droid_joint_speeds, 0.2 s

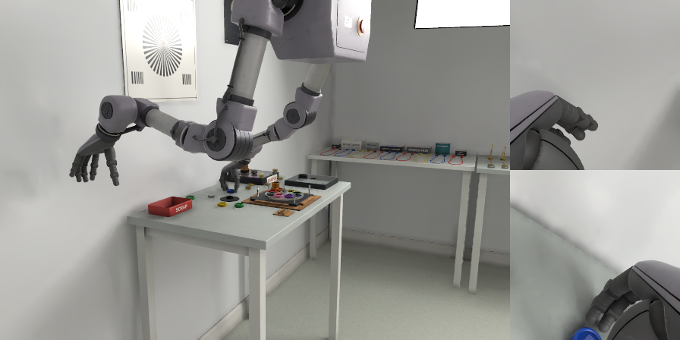R joints 22 9 46 9 -31 -1, 570 -369 17, 1 0 -100, 99 -10 1, 41, tips 15 18 125, 23 75 125, 5 75 125, -11 40 66, -27 37 59. L joints 5 9 102 8 -70 2, 511 317 190, 0 0 -100, -100 0 0, 96, tips 15 12 123, 26 -105 124, 5 -106 125, -16 -106 122, -40 -102 103. Torso joints 653. Base. Camera -474 1054 434, 53 -83 -19, -84 -54 0

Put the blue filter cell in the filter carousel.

[0.00, 0.00, 0.00, 0.00, 0.00, 0.00, 0.65, 0.000, 0.027, 0.000, 0.000, -0.020, 0.000, 0.000, -0.025, 0.000, 0.000, 0.000, 0.000, 0.000, 0.000, 0.000, 0.00, 0.00, 0.00, 0.00, 0.00, 0.00, 0.00, 0.000, 0.000, 0.000, 0.000, 0.000, 0.000, 0.000, 0.000, 0.000, 0.000, 0.000, 0.000, 0.000, 0.000, 0.000, 0.000, 0.000, 0.000, 0.00]
